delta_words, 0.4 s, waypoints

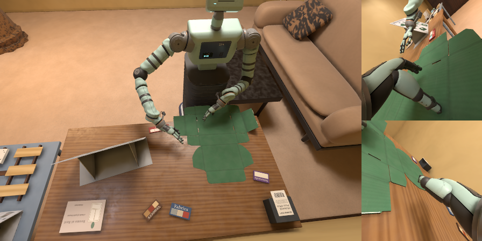R -29 957 484, 27 94 -21, 74 -34 -58, 33, tips 42 72 66, 21 112 91, 3 125 89. L 214 974 664, -20 97 -17, 75 26 60, 81, tips 13 10 103, 18 -88 105, 4 -90 105. Base. Camera 1769, 1 84 54, 100 -2 0

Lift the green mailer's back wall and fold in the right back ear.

R right 1 down 21 near 7 open 1t505504491i501509490m500504496 L down 5t500500500i500499500m500500500 B500500500
